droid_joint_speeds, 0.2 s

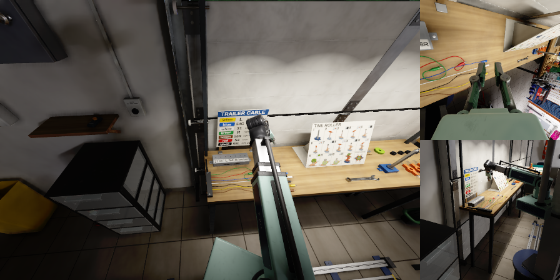R joints -19 101 18 88 -36 -85 -14, 670 72 234, 42 -48 -77, 38 -68 63, 19. Torso joints 614. Base. Camera 31 199 807, 66 25 -71, 36 -93 0

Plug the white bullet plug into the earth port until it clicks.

[0.00, 0.00, 0.001, 0.000, 0.00, 0.00, 0.00, 0.80, 0.000, -0.103, 0.225, -0.26]
